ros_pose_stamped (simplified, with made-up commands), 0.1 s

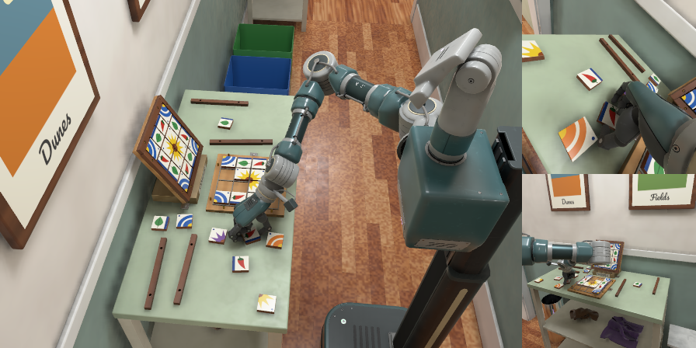R 461 -45 3, -6 13 -99, 89 46 1, 32, tips 16 15 108, 16 79 109, 6 44 74, -10 40 66, -22 39 59. Base. Camera 357 698 1105, 7 -67 -74, -100 -9 0
pose: {position: {x: 0.4611, y: -0.0455, z: 0.0033}, orientation: {x: -0.520, y: -0.851, z: -0.040, w: 0.058}}
gripper: {position: 0.0316}
thumb: {thumb_x: 0.0156, thumb_y: 0.0146, thumb_z: 0.1079}
index: {index_x: 0.0157, index_y: 0.0786, index_z: 0.1086}
middle: {middle_x: 0.0060, middle_y: 0.0438, middle_z: 0.0743}
ring: {ring_x: -0.0102, ring_y: 0.0400, ring_z: 0.0661}
little: {little_x: -0.0217, little_y: 0.0395, little_z: 0.0594}
base: {forward: 0.0000, left: 0.0000, turn_left: 0.000}

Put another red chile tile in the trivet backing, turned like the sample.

pose: {position: {x: 0.4609, y: -0.0455, z: -0.0011}, orientation: {x: -0.520, y: -0.851, z: -0.040, w: 0.058}}
gripper: {position: 0.0212}
thumb: {thumb_x: 0.0166, thumb_y: 0.0226, thumb_z: 0.1079}
index: {index_x: 0.0157, index_y: 0.0756, index_z: 0.1086}
middle: {middle_x: 0.0060, middle_y: 0.0439, middle_z: 0.0744}
ring: {ring_x: -0.0103, ring_y: 0.0399, ring_z: 0.0661}
little: {little_x: -0.0209, little_y: 0.0395, little_z: 0.0588}
